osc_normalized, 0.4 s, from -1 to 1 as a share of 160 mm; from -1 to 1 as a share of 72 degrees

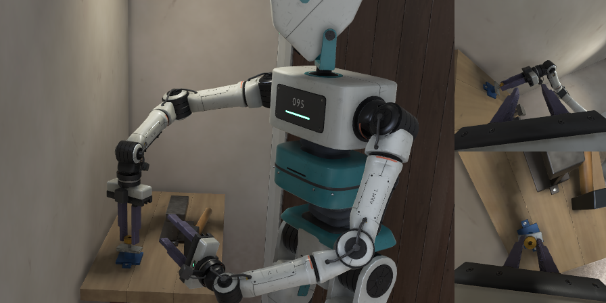R 507 -280 808, 0 0 -100, -46 89 0, 33. L 483 -73 909, 9 -98 20, -22 18 96, 60. Base. Camera 1114 1181 1533, -52 -81 -28, -85 53 4

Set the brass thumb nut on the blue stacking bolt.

[0.008, 0.003, -0.022, 0.000, 0.000, 0.000, 0.63, 0.000, 0.000, 0.000, 0.000, 0.000, 0.000, 0.06, 0.000, 0.000, 0.000]
